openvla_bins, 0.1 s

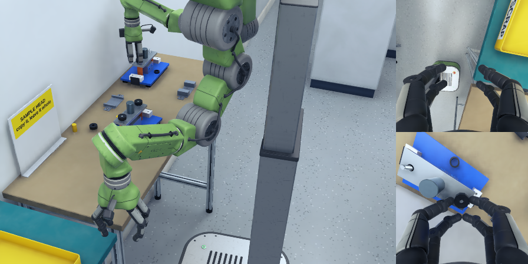R -255 -292 1912, -1 82 57, 25 55 -79, 27, tips 18 -22 147, 18 21 147, -18 8 143, -18 -8 144. L -182 234 1145, -2 82 57, -99 -11 13, 60, tips 18 38 147, 18 -38 147, -18 -38 147, -18 38 147. Base. Camera 1836, 2 -82 -57

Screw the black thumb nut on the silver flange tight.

129 130 126 129 92 104 73 128 128 128 128 128 128 128 131 129 128 125 128 128 128 128 128 128 128 122 128 128 128 128 128 128 128 128 128 128 128 128 128 128 128
